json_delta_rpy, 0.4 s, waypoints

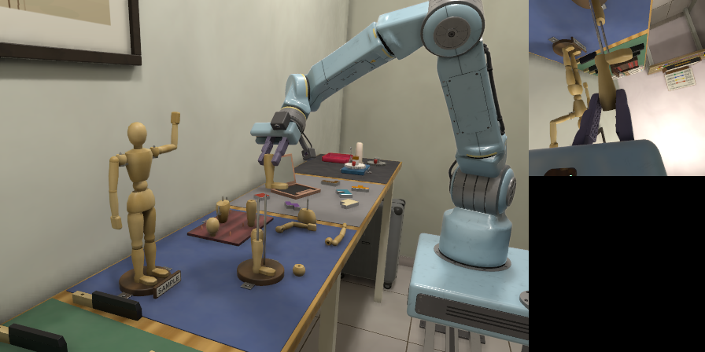R 466 285 1067, 4 73 -68, -99 13 9, 21. Base. Camera 159 1008 1223, 40 -88 -24, -91 -42 2

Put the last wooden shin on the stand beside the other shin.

{"arm": {"position": {"x": -3.9, "y": -14.5, "z": -0.8}, "rotation": {"roll": -0.1, "pitch": -4.4, "yaw": 4.7}, "grip": 0.00}, "base": {"forward": 0.0, "left": 0.2, "turn_left": 0.0}}
